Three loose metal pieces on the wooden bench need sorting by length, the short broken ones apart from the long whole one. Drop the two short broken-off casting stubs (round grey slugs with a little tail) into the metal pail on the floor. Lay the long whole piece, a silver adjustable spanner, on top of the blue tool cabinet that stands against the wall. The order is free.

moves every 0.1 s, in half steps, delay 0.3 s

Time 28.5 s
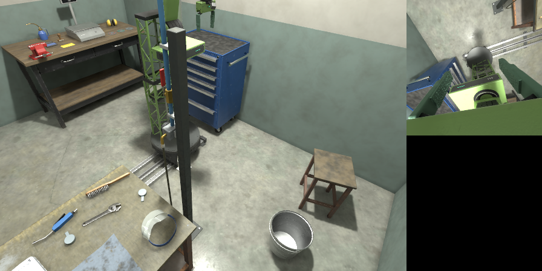C541 R501606605500600500429500429104e450453657

hold
R500502500
R500506500e500506500
R500512500e499514502
R500520500e499522502
R500526500e499528502
R500532500e499532502
R500536500e500538500
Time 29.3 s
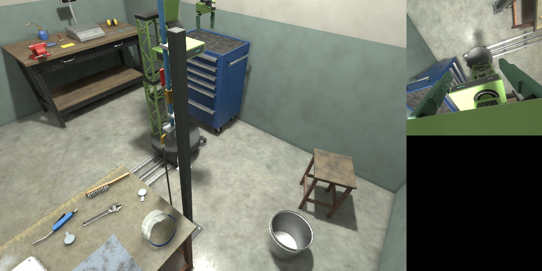C541 R501608605500600500429500429104e450456657

R500542500e504540497
R500550500e508540493
R500550500e508540493
R500542500e501540498
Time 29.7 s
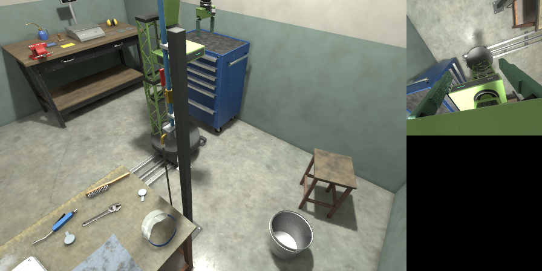C541 R501615605500600500429500429104e451463657

R500538500e499540502
R500540500e499540502
R500540500e499542502
R500540500e499540502
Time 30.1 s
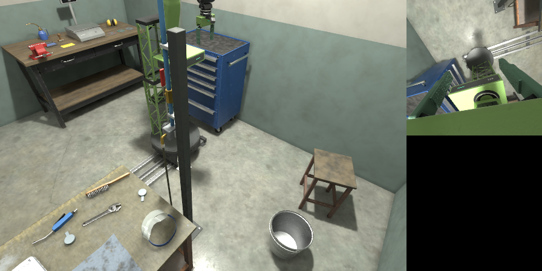C541 R501626605500600500429500429104e452472656

R500542500e500540500
R500540500e499542502
R500540500e499542502
R500542500e501542498
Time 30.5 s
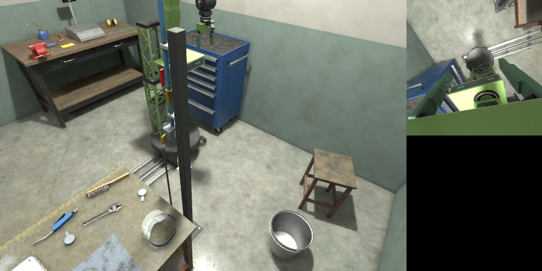C541 R501635605500600500429500429104e452481656

R501542498e500542500
R500542500e500542500
R499540502e500542500
R502540501e500540500
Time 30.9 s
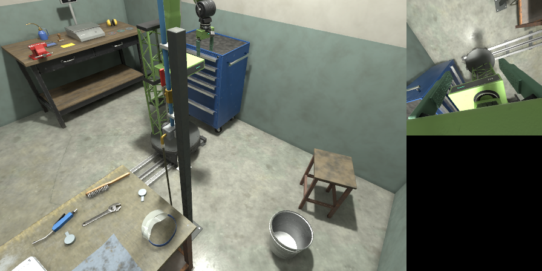C541 R501644605500600500429500429104e452491656

R500540500e499540502
R500540500e497542501
R500542500e500542500
R500540500e500540500
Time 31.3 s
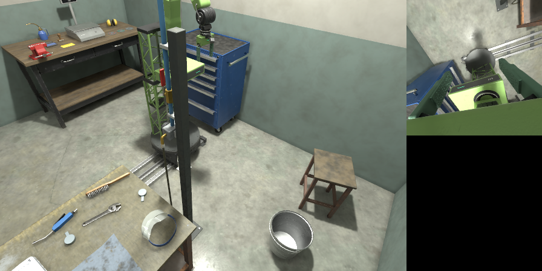C541 R501653605500600500429500429104e452500656

R500540500e500540500
R500538500e499540502
R500542500e501540498
R500542500e500540500
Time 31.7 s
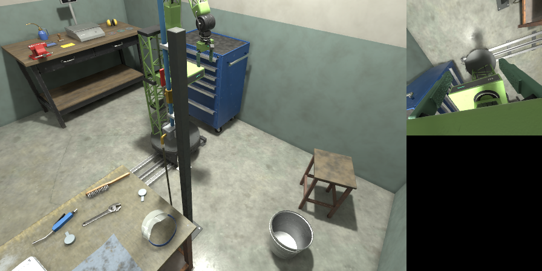C541 R501661605500600500429500429104e452506656

R500538500e496542503
R500538500e497542501
R500542500e501540498
R500540500e500540500
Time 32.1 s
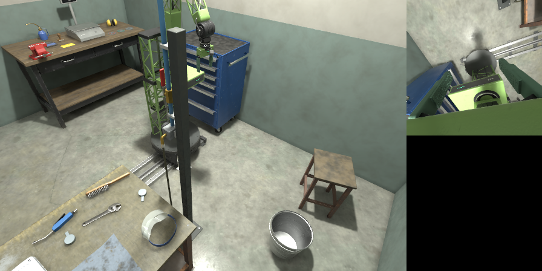C541 R501671605500600500429500429104e451518656

R500538500e499540502
R500540500e499540502
R500542500e501542498
R500540500e500540500
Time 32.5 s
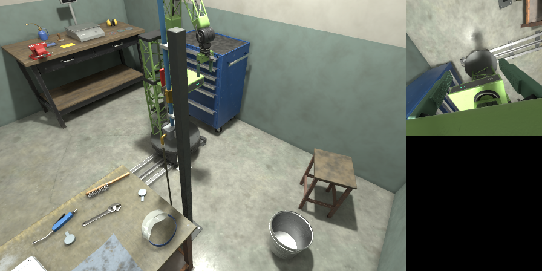C541 R501679605500600500429500429104e451527656

R500540500e500540500
R500540500e499540502
R500542500e500542500
R500542500e500542500
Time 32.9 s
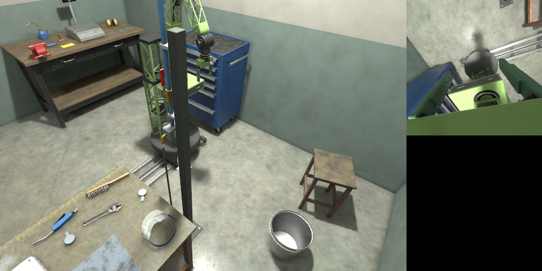C541 R501689605500600500429500429104e451535656

R500540500e500540500
R500538500e499540502
R500534500e495540506
R500526500e490538511
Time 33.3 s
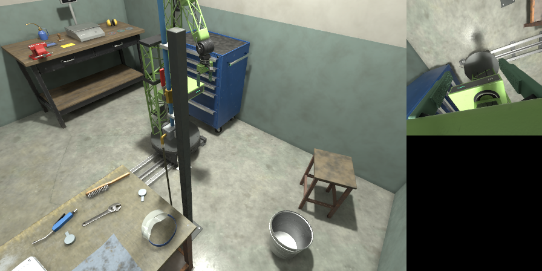C541 R501698605500600500429500429104e451545656

R500518500e492526507
R500512500e499514502
R500508500e504504497
hold
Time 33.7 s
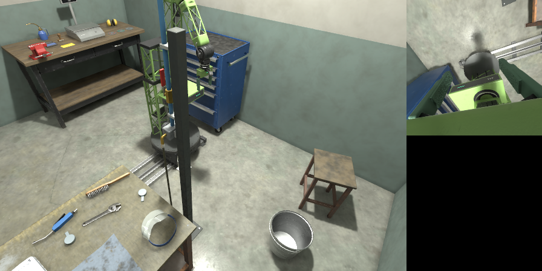C541 R501704605500600500429500429104e450552658

hold
hold
B500499499
B500497494
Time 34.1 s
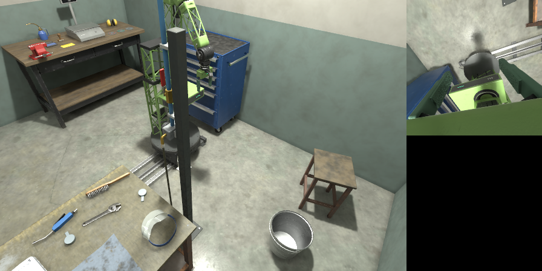C541 R501705605500600500429500429104e450553657

B500492484
B500486474
B500481465
B501476456
B503471448
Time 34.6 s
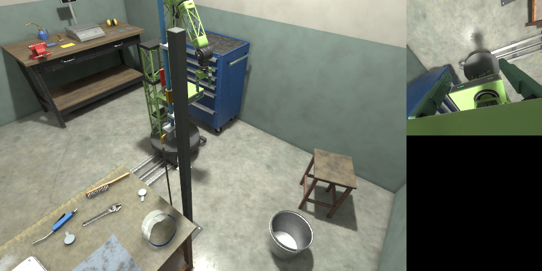C541 R498705601500600500427500432104e447553654

B504466441
B505463434
B508460429
B511458425
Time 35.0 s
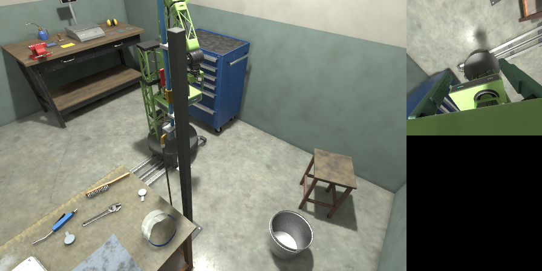C541 R480706584500600500418500443104e436553642

B514456422
B517456421
B519457421
B521459421
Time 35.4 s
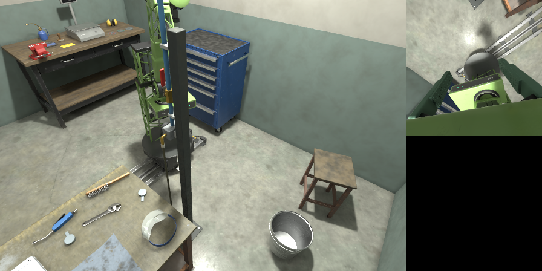C541 R453706562500600500409500459104e424553629

B524462423
B525465426
B524469431
B524473437
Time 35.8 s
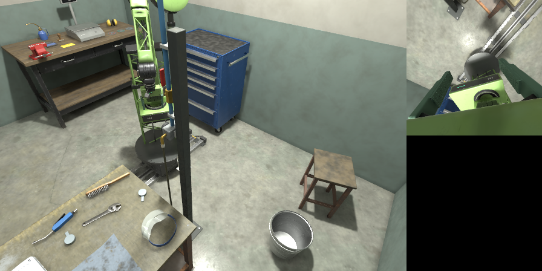C541 R412706537500600500401500485104e400553607

B522477443
B520481450
B517486459
B513490468
